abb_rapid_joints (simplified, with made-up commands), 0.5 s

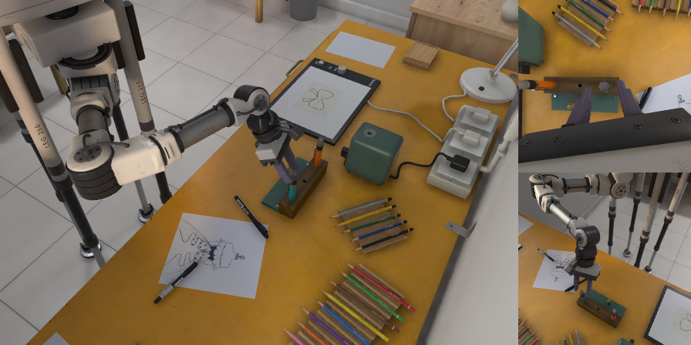R joints 29 99 -85 119 76 -77 -117, 690 273 1001, 41 24 -88, 51 -86 0, 39. Torso joints 649. Base. Camera 1197 -262 1825, -50 43 -75, 64 77 1
MoveAbsJ [28.7,98.9,-84.5,118.8,75.7,-77.1,-117.4], v10, fine, tool0;
g_MoveTo 39.3;
Set_torso [649.1];
Set_base [0.0,0.0,0.0];

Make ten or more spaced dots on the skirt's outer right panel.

MoveAbsJ [33.1,103.4,-76.1,124.1,84.0,-81.1,-116.2], v150, fine, tool0;
g_MoveTo 69.5;
Set_torso [648.0];
